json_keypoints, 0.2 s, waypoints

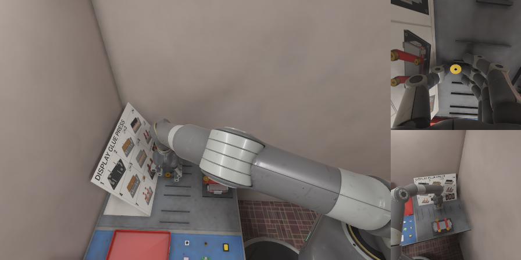R 704 135 25, 1 1 -100, -71 -71 -1, 27, tips 0 -26 176, 30 25 178, 0 24 179, -30 25 178. Base. Camera 274 421 810, 49 -53 -70, -72 -70 3
{"arm": {"points": [703.0, 134.5, 144.9, 720.1, 151.6, 25.1, 687.2, 118.6, 24.7], "thumb": [0.0, -26.3, 176.0], "index": [30.3, 24.6, 178.5], "middle": [0.0, 23.6, 178.6], "ring": [-30.3, 25.3, 178.3]}, "base": [0.0, 0.0, 0.000]}

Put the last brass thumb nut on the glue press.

{"arm": {"points": [704.2, 135.3, 145.0, 713.6, 145.1, 25.0, 693.7, 125.0, 25.1], "thumb": [0.0, -20.5, 176.3], "index": [30.3, 18.6, 178.5], "middle": [0.0, 18.3, 178.7], "ring": [-30.3, 20.3, 178.3]}, "base": [-0.5, 0.0, 0.000]}
